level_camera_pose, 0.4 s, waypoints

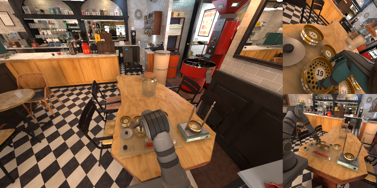R -7 711 540, 0 100 0, -10 0 99, 43, tips 12 1 104, 13 77 106, 5 37 63. Base. Camera 788, 0 56 83, 100 0 0
R498678385500600500490500599043t500500500i500500500m500500500 B500500500

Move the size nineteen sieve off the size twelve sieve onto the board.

R498682385500600500489500599043
